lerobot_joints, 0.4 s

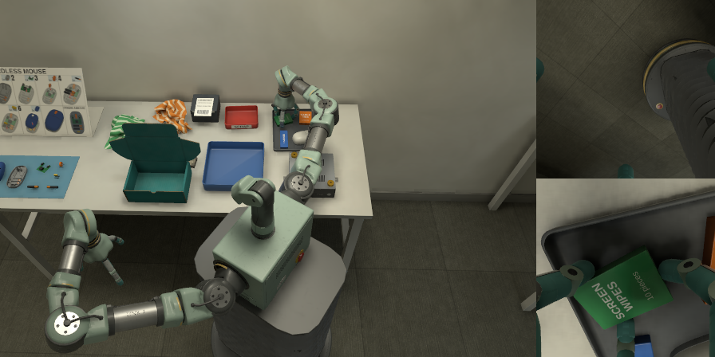R joints 106 80 -115 62 -114 100 -42, 384 -691 19, 0 0 -100, -99 14 0, 64, tips 0 -39 147, 35 20 147, -35 20 147. L joints 123 55 -109 112 -106 112 -57, 428 290 173, 0 0 -100, 25 -97 0, 142, tips 0 82 147, 71 -41 147, -71 -41 147. Torso joints 248. Base. Camera -340 499 1413, 34 -50 -80, -83 -56 -1
{"right_j1.pos": 106.2, "right_j2.pos": 80.4, "right_j3.pos": -114.7, "right_j4.pos": 62.5, "right_j5.pos": -114.3, "right_j6.pos": 100.1, "right_j7.pos": -41.8, "right_grip.pos": 45, "right_thumb_x.pos": 0.0, "right_thumb_y.pos": -38.9, "right_thumb_z.pos": 147.1, "right_index_x.pos": 35.0, "right_index_y.pos": 20.5, "right_index_z.pos": 147.0, "right_middle_x.pos": -34.8, "right_middle_y.pos": 20.4, "right_middle_z.pos": 147.1, "left_j1.pos": 123.1, "left_j2.pos": 55.0, "left_j3.pos": -108.5, "left_j4.pos": 112.2, "left_j5.pos": -106.2, "left_j6.pos": 111.9, "left_j7.pos": -57.5, "left_grip.pos": 100, "left_thumb_x.pos": 0.0, "left_thumb_y.pos": 82.0, "left_thumb_z.pos": 146.6, "left_index_x.pos": 71.1, "left_index_y.pos": -41.0, "left_index_z.pos": 146.5, "left_middle_x.pos": -71.1, "left_middle_y.pos": -41.0, "left_middle_z.pos": 146.5, "t1.pos": 248.3, "forward.pos": 0.0, "left.pos": 0.0, "turn_left.pos": 0.0}

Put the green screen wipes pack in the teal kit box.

{"right_j1.pos": 107.1, "right_j2.pos": 80.5, "right_j3.pos": -114.6, "right_j4.pos": 62.5, "right_j5.pos": -115.2, "right_j6.pos": 101.2, "right_j7.pos": -42.2, "right_grip.pos": 31, "right_thumb_x.pos": 0.0, "right_thumb_y.pos": -27.8, "right_thumb_z.pos": 144.0, "right_index_x.pos": 21.2, "right_index_y.pos": 12.3, "right_index_z.pos": 143.3, "right_middle_x.pos": -20.5, "right_middle_y.pos": 11.3, "right_middle_z.pos": 143.1, "left_j1.pos": 123.1, "left_j2.pos": 55.1, "left_j3.pos": -108.5, "left_j4.pos": 112.3, "left_j5.pos": -106.2, "left_j6.pos": 112.0, "left_j7.pos": -57.5, "left_grip.pos": 100, "left_thumb_x.pos": 0.0, "left_thumb_y.pos": 82.0, "left_thumb_z.pos": 146.6, "left_index_x.pos": 71.1, "left_index_y.pos": -41.0, "left_index_z.pos": 146.5, "left_middle_x.pos": -71.1, "left_middle_y.pos": -41.0, "left_middle_z.pos": 146.5, "t1.pos": 248.3, "forward.pos": 0.0, "left.pos": 0.0, "turn_left.pos": 0.0}
